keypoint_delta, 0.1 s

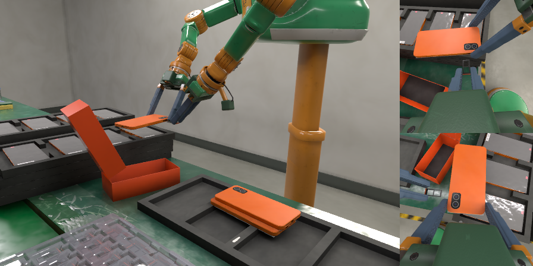R -117 200 892, -34 81 -47, -81 0 58, 75. L -59 194 821, -56 74 37, 56 1 83, 16. Camera 331, 0 27 96, 100 -1 0

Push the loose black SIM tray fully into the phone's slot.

R500499500493500505509500493 L498498502496500495504500506
